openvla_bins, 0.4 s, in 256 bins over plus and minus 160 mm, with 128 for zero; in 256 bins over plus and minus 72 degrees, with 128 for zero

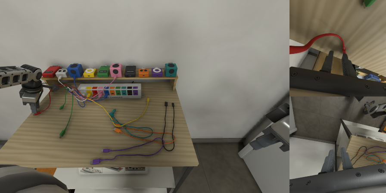R 300 119 331, -8 62 78, -90 30 -33, 19. L -554 61 645, -36 76 54, 29 64 -71, 24. Base. Head 25 42. Camera 504, 0 -74 -67

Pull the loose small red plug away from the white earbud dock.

128 128 128 128 128 128 44 134 135 123 128 128 128 57 128 128 128 128 128
